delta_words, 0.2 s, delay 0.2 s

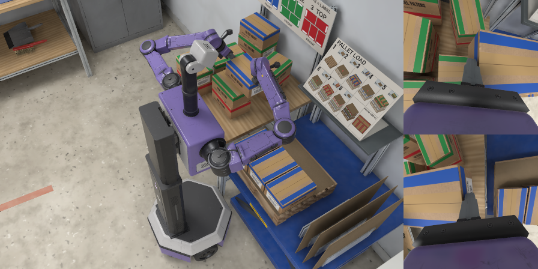R 281 1361 1328, 17 92 36, 58 20 -79, 0. L 153 1363 1523, 61 78 13, 41 -17 -89, 0. Base. Camera 1705, -1 80 60, 100 2 0

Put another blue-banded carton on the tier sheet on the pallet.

R right 47 down 20 near 61 tipaway 1 ccw 1 tipleft 1 open 5 L right 56 down 20 near 71 tipnear 1 cw 2 tipright 1 open 1
